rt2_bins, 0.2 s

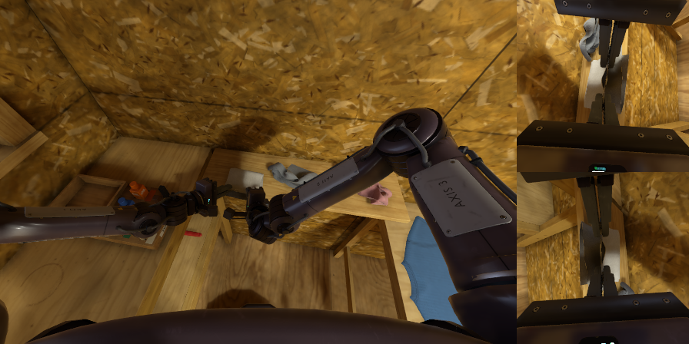R 517 34 1032, 84 23 -48, 51 -9 85, 2. L 528 108 1037, 65 -60 -46, -52 9 -85, 2. Base. Head 0 52. Camera 132 2 1635, 62 0 -79, 0 -100 0

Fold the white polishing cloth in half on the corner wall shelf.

0 126 128 124 126 124 128 254 129 128 123 128 124 128 255 128 128 128 128 128
